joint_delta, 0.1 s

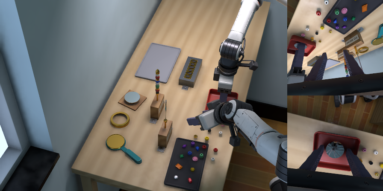R joints 95 62 -116 122 -100 70 -102, 366 -270 25, 0 0 -100, 29 96 0, 70. L joints 104 15 -117 103 -109 27 -140, 485 -114 130, 31 -60 -74, 89 46 0, 52. Torso joints 378. Base. Camera 699 888 1279, -2 -70 -72, -100 5 -2

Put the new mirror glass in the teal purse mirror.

R534516524514539541488500 L500500500500500500500500 B500500500
